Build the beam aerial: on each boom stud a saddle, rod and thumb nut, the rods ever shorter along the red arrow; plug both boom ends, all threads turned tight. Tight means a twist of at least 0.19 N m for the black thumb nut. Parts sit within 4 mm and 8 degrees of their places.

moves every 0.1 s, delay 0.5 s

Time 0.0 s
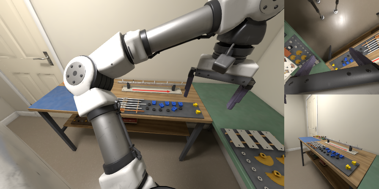C537 R551557313500600500411500546110e468535309 E528538

hold
B504500503
B513499511
B526498523
B540497535
B551497544
B560497551
B565498557
B568498560
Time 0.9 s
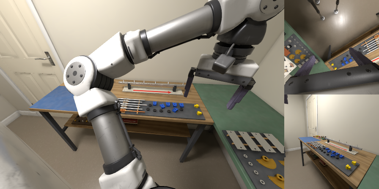C537 R551557313500600500411500546110e469535309 E528538

B567498559
B564497556
B558497550
B549497543
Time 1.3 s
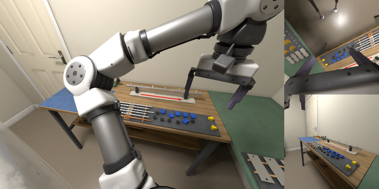C537 R551557313500600500411500546110e469535307 E528538

B538498533
B524499522
B511499510
hold
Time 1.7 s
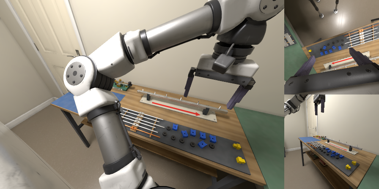C537 R551557313500600500411500546110e469535307 E528538

hold
hold
hold
hold
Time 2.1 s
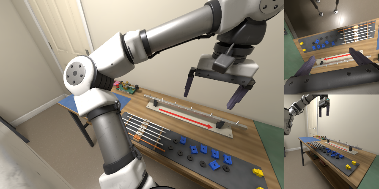C538 R551558313500600500411500546110e468535308 E528538

hold
E493501
E470505
E439510
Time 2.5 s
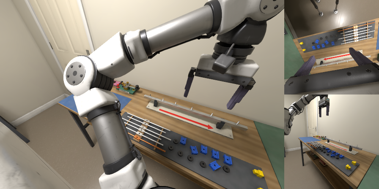C537 R551557313500600500411500546110e468535309 E528538

E411514
E402516
E415513
hold
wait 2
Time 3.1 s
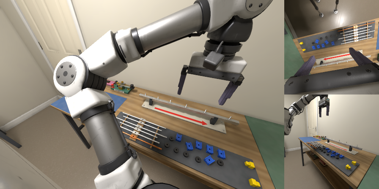C539 R539557319500600500406500534110e458535305 E520539

hold
hold
hold
hold
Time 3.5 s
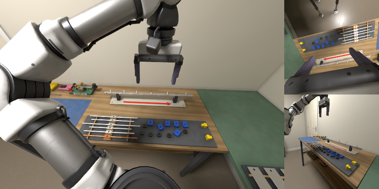C542 R509556327500600500400500502110e436534287 E501542

R507507502500500500460
R516516505500500500460
R527527508500500500460
R535535511e514513534
R540541513500500499460e518517540
R542543514500501499460e521522544
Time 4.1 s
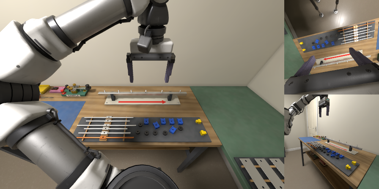C542 R507556327500600500400500500110e435534286 E500542

R542542513500500500469e525521542
R543542513e528519539
R542544513e529514532
R541545513e529512528
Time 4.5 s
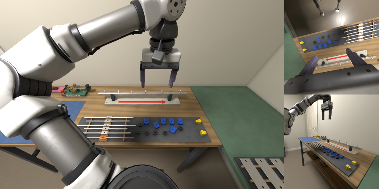C542 R519568331499600500400499500077e441538298 E500542

R539546512
R536548512
R532551511
R528553510
